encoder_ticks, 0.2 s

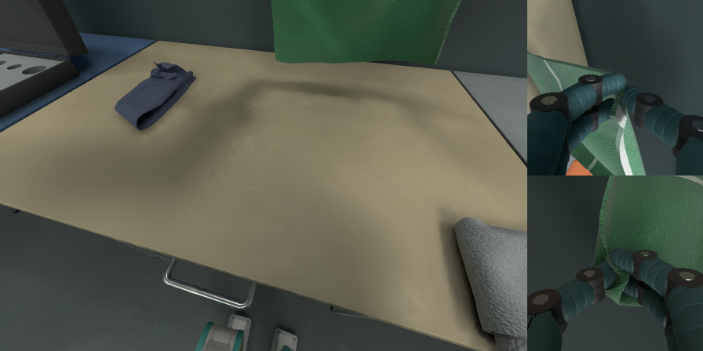R joints 98 59 -50 107 68 -87 -52, 563 -117 567, 71 15 -69, -40 89 -23, 0, tips 0 -6 146, 12 4 147, -12 8 148. L joints 97 61 -49 107 -112 86 52, 566 136 564, 71 -14 -69, 67 -18 72, 0, tips 0 12 146, 12 0 146, -12 -2 146. Torso joints 478. Base. Head 15 54. Camera 179 19 373, 57 15 -81, 26 -97 0
3161,2717,1484,3269,2817,1057,1461,0,0,-6,146,12,4,147,-12,8,148,3148,2746,1486,3271,779,3028,2643,0,0,12,146,12,0,146,-12,-2,146,478,0,0,2048,2218,2662

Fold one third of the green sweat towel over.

3161,2717,1484,3269,2816,1057,1462,0,0,17,132,12,-13,137,-12,-13,138,3148,2746,1487,3271,779,3029,2643,0,0,1,141,12,8,143,-12,4,143,478,0,0,2048,2218,2661
